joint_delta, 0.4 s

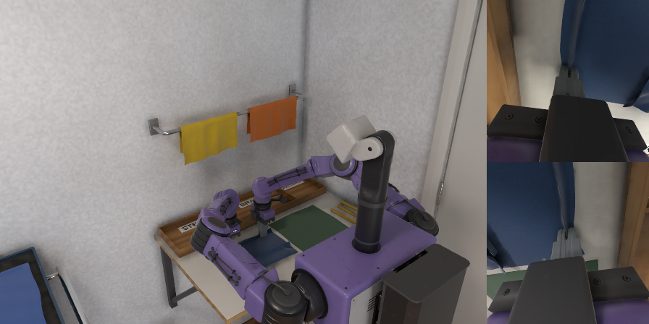R joints 114 5 34 66 -20 -69 -37, 604 -101 13, 1 0 -100, 100 -1 1, 3. L joints 100 8 61 60 -41 -85 -21, 606 56 13, 1 0 -100, -100 1 -1, 3. Torso joints 678. Base. Camera -457 699 1001, 74 -50 -45, -57 -82 -3

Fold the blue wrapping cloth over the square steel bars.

R503501500503502497500497 L500500501497508493500497 B500500500
